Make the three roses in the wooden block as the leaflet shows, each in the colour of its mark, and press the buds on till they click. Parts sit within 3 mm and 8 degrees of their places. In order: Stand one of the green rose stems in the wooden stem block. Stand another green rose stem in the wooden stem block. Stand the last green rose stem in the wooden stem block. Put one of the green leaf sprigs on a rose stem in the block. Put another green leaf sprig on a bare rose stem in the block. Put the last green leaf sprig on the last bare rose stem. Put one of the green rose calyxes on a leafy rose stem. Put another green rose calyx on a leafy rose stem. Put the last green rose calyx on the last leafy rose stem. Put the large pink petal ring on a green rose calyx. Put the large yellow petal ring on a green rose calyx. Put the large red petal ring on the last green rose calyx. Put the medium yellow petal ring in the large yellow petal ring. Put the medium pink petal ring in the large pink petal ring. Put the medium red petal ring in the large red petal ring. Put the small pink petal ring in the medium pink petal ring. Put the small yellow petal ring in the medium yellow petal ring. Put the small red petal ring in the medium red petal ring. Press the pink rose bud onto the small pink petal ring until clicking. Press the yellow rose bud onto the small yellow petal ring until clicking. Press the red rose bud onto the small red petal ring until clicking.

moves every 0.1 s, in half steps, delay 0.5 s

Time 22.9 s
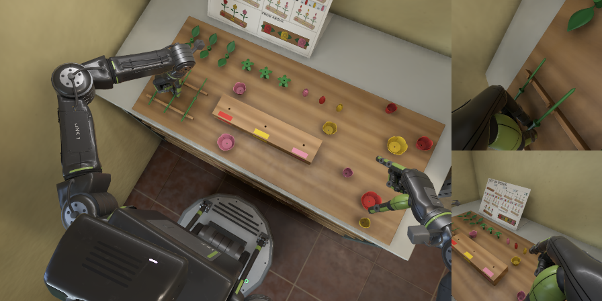C575 R561688269450585518521492597072t515488623i516605624m506544574r490540566l478539560e565670166 L422744358501592461584478451000t514465625i517449625m506456569r490459562l479460556e381666331

L568468461514516471500
L571472460515516469500
L571476460515518469500
L571478460514518471500
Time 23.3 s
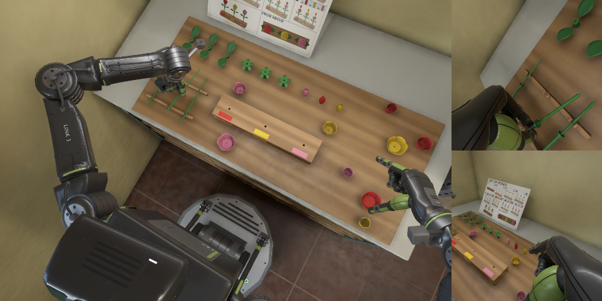C575 R561687269450585518521492597072t515488623i516605624m506544574r490540566l478539560e565670166 L435734352516594471572469438000t514465625i517449625m506456569r490459562l479460556e375662329

L570478462514518471500
L570480462515518469500e518498503
L571482460515516469500e522498505
L571482460517516470500e523504507
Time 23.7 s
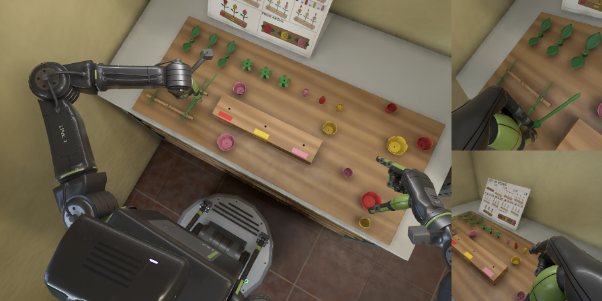C575 R561688269450585518521492597072t515488623i516605624m506544574r490540566l478539560e565671166 L450729345531592478558463427000t514465625i517449625m506456569r490459562l479460556e375659328

L571484460517518470500e529510508
L570486462515518469500e529512508
L570488462514516471500
L572486463514516471500
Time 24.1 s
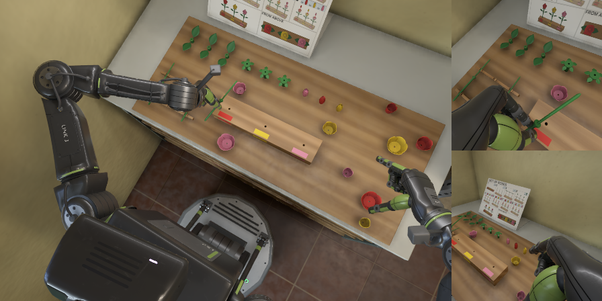C575 R561688269450585518521492597072t515488623i516605624m506544574r490540566l478539560e565671166 L467724336549586484539462416000t514465625i517449625m506456569r490459562l479460556e379659330

L573486461515518469500e540542508
L571488460515518469500e537570509
L570490462515518469500e534594501
L571492465517516470500e536602496
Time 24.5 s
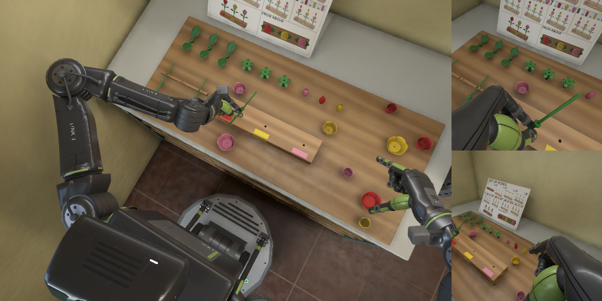C575 R561688269450585518521492597072t515488623i516605624m506544574r490540566l478539560e565671166 L486721327566574486517467407000t514465625i517449625m506456569r490459562l479460556e387662331

L571492465517516470500e538606486
L572494463515516469500e539612475
L574494464516516468500e539602469
L571500465517516470500e541588465
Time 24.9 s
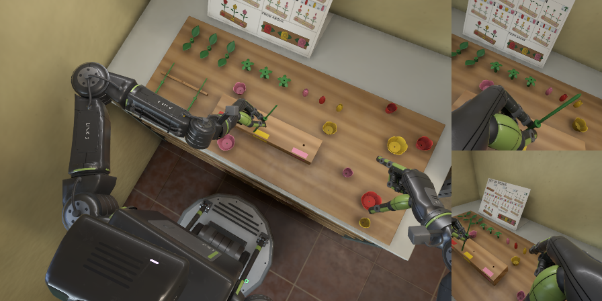C575 R561687269450585518521492597072t515488623i516605624m506544574r490540566l478539560e565671166 L501718319577561484500475403000t514465625i517449625m506456569r490459562l479460556e395676333

L565506469515514474500e537576463
L543512479510508480500e524558469
L520516489505504489500e510540476
L505512498e501522487
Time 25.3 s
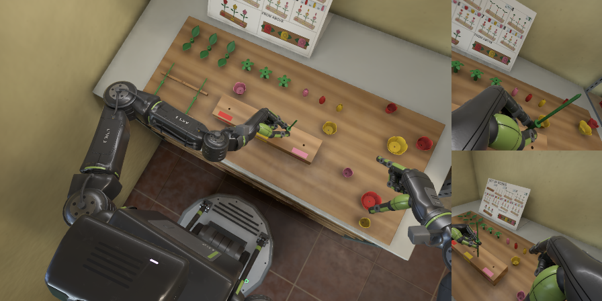C575 R561688269450585518521492597072t515488623i516605624m506544574r490540566l478539560e565671166 L518717311587545480483489402000t514465625i517449625m506456569r490459562l479460556e404698328

hold
hold
hold
L496504505493500501500
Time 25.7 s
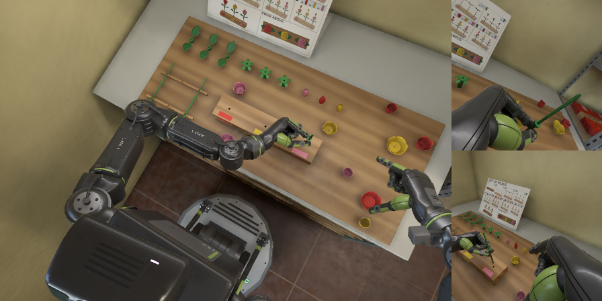C575 R561687269450585518521492597072t515488623i516605624m506544574r490540566l478539560e565670166 L529719306591534476475500403000t514465625i517449625m506456569r490459562l479460556e409711322

L494508510486500503500
L490510513483500504500
L490508513485500505500
L494502508490500502500
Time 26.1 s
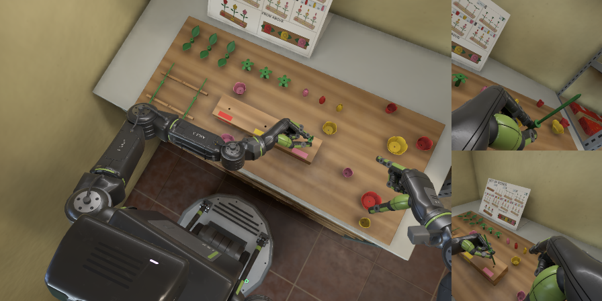C575 R561688269450585518521492597072t515488623i516605624m506544574r490540566l478539560e565671166 L529720306591534476475500403000t514465625i517449625m506456569r490459562l479460556e409712321

hold
L498498499499500502500
hold
Lt502493498i500501499
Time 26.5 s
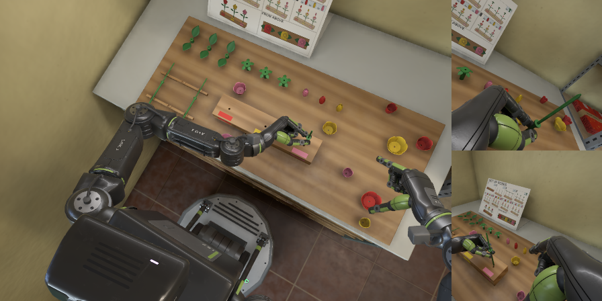C575 R561688269450585518521492597072t515488623i516605624m506544574r490540566l478539560e565671166 L528722309590533472475488404000t514465625i517449625m506456569r490459562l479460556e407711322

L496498498
L496502498
L496504498e499514493
L498506499e498520488
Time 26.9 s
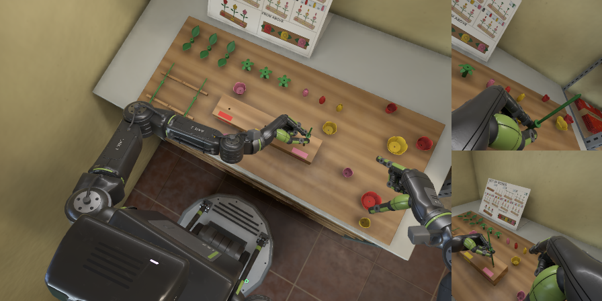C575 R561688269450585518521492597072t515488623i516605624m506544574r490540566l478539560e565671166 L528722309590534472475486404000t514465625i517449625m506456569r490459562l479460556e407710322

L499508497e498520488
L498508499
L496514498
L496524498
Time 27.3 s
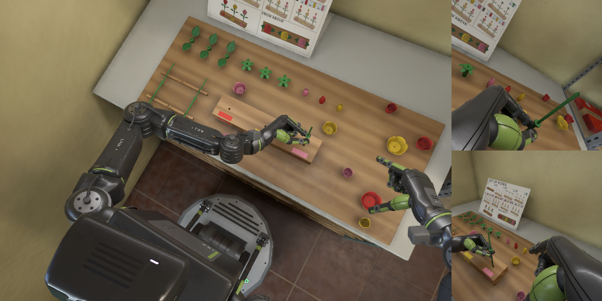C575 R561688269450585518521492597072t515488623i516605624m506544574r490540566l478539560e565671166 L528723309590534472475486404000t515465625i517449625m506456569r490459562l479460556e407712321

L498530499500500500500
L498524499t499492499i500502499
L496518498
L496508498
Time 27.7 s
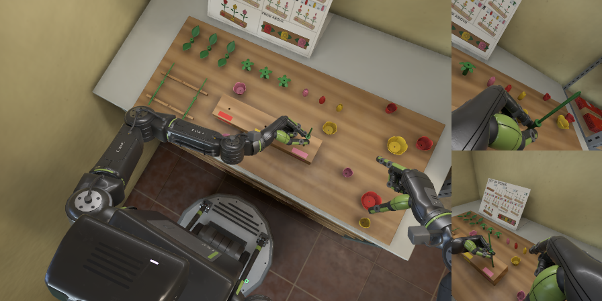C575 R561687269450585518521492597072t515488623i516605624m506544574r490540566l478539560e565671166 L528726309590534472475486404000t516464625i517450625m506456569r490459562l479460556e406715319

Lt500494499i500499500m500500501r500500501
L498498499t500495499m500500502r500500502l500501502
Lm500500503r500500503
Li500499500m500500503l500501502
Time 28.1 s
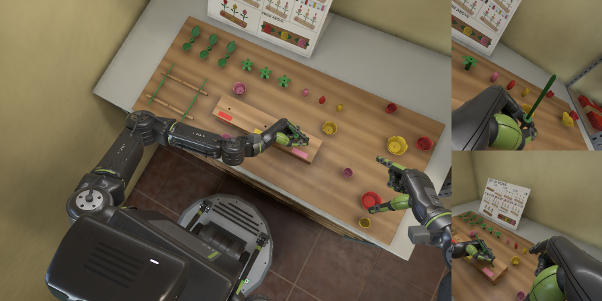C575 R561688269450585518521492597072t515488623i516605624m506544574r490540566l478539560e565671166 L528731309590534472475486404000t516462625i517451625m506456569r490459562l479460556e405718317

Lt499497499i499497501
Lt500503499i499492501r500500501l500500501
Lt499508499i498486501m500500501l500500501
Lt500509500i499489500m500500501r500500501
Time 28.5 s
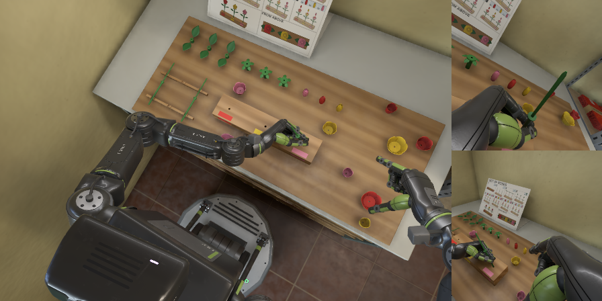C575 R561688269450585518521492597072t515488623i516605624m506544574r490540566l478539560e565671166 L528731309590534472475486404000t516461625i517450625m506456571r490459564l479461558e406719317

Lt500507500i499491499
Li499496499
hold
hold
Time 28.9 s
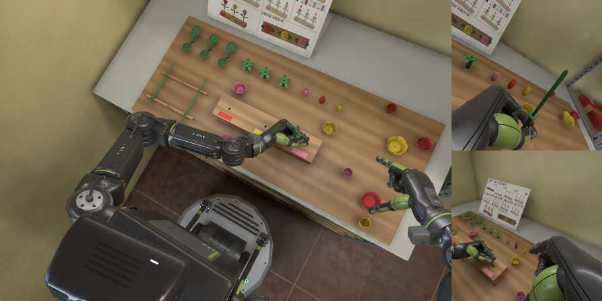C575 R561688269450585518521492597072t515488623i516605624m506544574r490540566l478539560e565671166 L528731309590534472475486404000t515463624i516444627m506456573r490459565l478461559e406719317

L493494501
L486490503
L481486503
L479486504
L479486504
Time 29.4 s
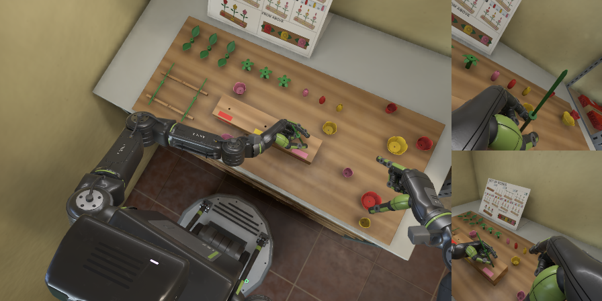C575 R561688269450585518521492597072t515488623i516605624m506544574r490540566l478539560e565671166 L528731309590534472475486404009t515470624i515436626m506456574r490459566l478461559e406719317

L481486503
L488490502
L494494500
hold
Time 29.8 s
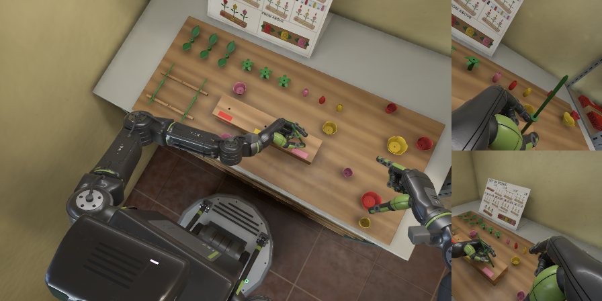C575 R561688269450585518521492597072t515488623i516605624m506544574r490540566l478539560e565671166 L525729309590534472475486404009t515470624i515436626m506456574r490459566l478461559e402718318

hold
Lt500497500i500503500
Lt500494500i501505500
Li501505500
